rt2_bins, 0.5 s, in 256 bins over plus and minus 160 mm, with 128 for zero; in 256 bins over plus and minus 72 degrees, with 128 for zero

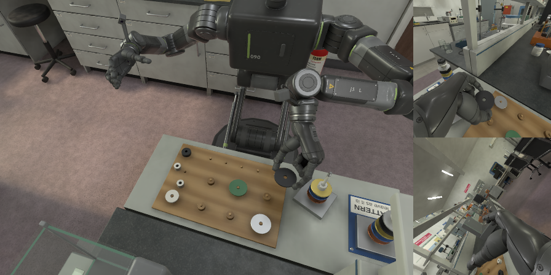R 378 -380 1045, 54 83 15, 83 -55 2, 96, tips 15 -12 123, 21 106 124, 4 106 125, -13 107 122, -28 104 102. L 575 113 950, 47 -35 -81, -62 -79 -2, 32, tips 15 -14 124, 15 -78 125, 6 -44 64, -10 -41 58, -22 -41 52. Base. Camera 925 40 1513, -58 -21 -78, -28 96 -5

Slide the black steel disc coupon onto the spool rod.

0 128 128 128 128 128 128 0 128 128 128 128 128 128 128 128 128 128 128 128 128 128 128 103 197 138 128 128 141 212 128 128 128 128 128 128 128 128 128 128 128 128 128 128 128 128 128 128
